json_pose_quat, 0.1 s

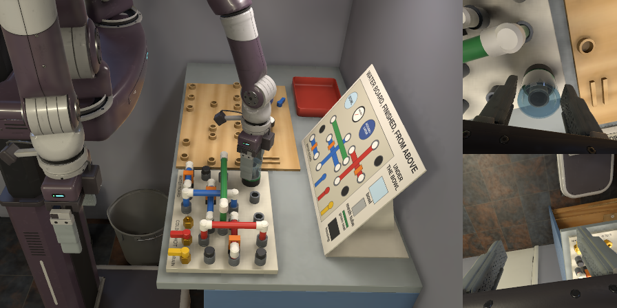R 94 -381 247, 0 0 -100, 0 100 0, 94. L 408 -22 66, 0 1 -100, 44 90 1, 59. Base. Camera 322 -905 828, 3 77 -63, 100 -1 4
{"right": {"position": [0.094, -0.381, 0.247], "rotation": [0.001, 0.000, -1.000, -0.001], "gripper": 0.094}, "left": {"position": [0.408, -0.022, 0.066], "rotation": [0.002, -0.226, -0.974, -0.005], "gripper": 0.059}, "base": [0.000, 0.000, 0.000]}

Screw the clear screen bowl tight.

{"right": {"position": [0.094, -0.382, 0.247]}, "left": {"position": [0.408, -0.021, 0.065], "rotation": [0.002, -0.281, -0.960, -0.001], "gripper": 0.019}}
